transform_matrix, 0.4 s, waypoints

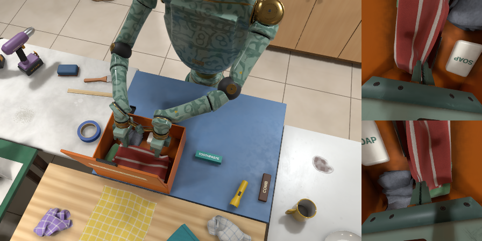R 588 -171 70, 33 11 -94, 93 11 34, 2. L 578 -20 72, 35 -3 -94, -93 -11 -34, 5. Base. Camera 1025 304 1368, -43 -20 -88, -38 92 -2
right matrix: -0.142 0.933 0.331 0.588 0.988 0.111 0.110 -0.171 0.066 0.342 -0.937 0.070; gripper: 0.002
left matrix: 0.089 -0.933 0.350 0.578 -0.994 -0.106 -0.032 -0.020 0.067 -0.345 -0.936 0.072; gripper: 0.005
base: 0.000 0.000 0.000

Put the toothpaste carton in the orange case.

right matrix: -0.142 0.933 0.330 0.584 0.988 0.111 0.110 -0.172 0.066 0.341 -0.938 0.071; gripper: 0.018
left matrix: 0.089 -0.933 0.349 0.574 -0.994 -0.107 -0.032 -0.020 0.067 -0.344 -0.936 0.073; gripper: 0.018
base: 0.000 0.000 -0.001
